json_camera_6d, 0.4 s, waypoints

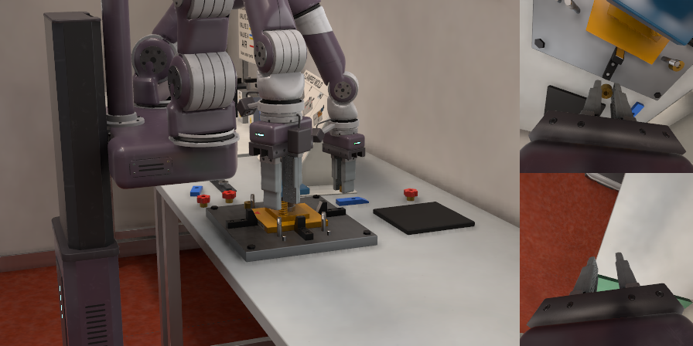R 34 38 1268, 2 97 25, 67 -20 72, 34. L 188 28 1852, 3 96 26, -54 -21 82, 21. Base. Camera 592, -1 -97 -26
{"right": {"position": [0.034, 0.038, 1.268], "rotation": [-0.744, -0.156, 0.650, 0.668, -0.197, 0.718], "gripper": 0.034}, "left": {"position": [0.188, 0.028, 1.852], "rotation": [-0.844, 0.164, -0.511, -0.536, -0.209, 0.818], "gripper": 0.021}, "base": [0.000, 0.000, 0.000]}

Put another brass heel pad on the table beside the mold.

{"right": {"position": [0.034, 0.038, 1.268], "rotation": [-0.744, -0.156, 0.650, 0.668, -0.197, 0.718], "gripper": 0.034}, "left": {"position": [0.150, 0.049, 1.746], "rotation": [-0.211, 0.251, -0.945, -0.977, -0.037, 0.209], "gripper": 0.000}, "base": [0.000, 0.000, 0.000]}
